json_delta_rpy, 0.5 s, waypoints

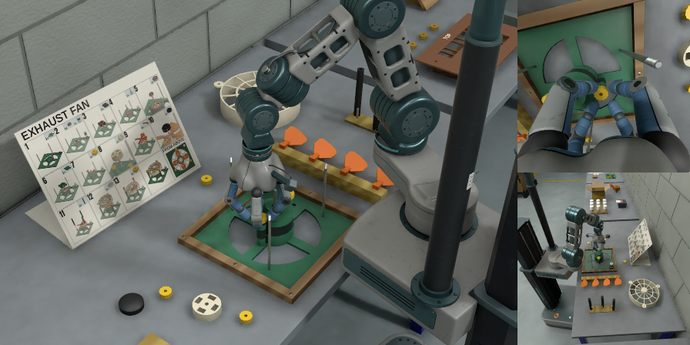R 341 242 894, 0 0 -100, 69 72 0, 32, tips 0 -26 159, 25 0 158, 0 24 157, -25 0 157. Base. Camera -609 1089 2024, 58 -52 -63, -67 -74 0

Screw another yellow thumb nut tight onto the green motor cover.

{"arm": {"position": {"x": -6.6, "y": -13.0, "z": -0.2}, "rotation": {"roll": 0.2, "pitch": -0.1, "yaw": 0.0}, "grip": 0.18, "thumb": {"thumb_x": 0.0, "thumb_y": 2.8, "thumb_z": -1.2}, "index": {"index_x": -1.4, "index_y": 0.0, "index_z": -0.8}, "middle": {"middle_x": 0.0, "middle_y": 0.3, "middle_z": 0.1}, "ring": {"ring_x": -0.1, "ring_y": 0.0, "ring_z": 0.5}}}
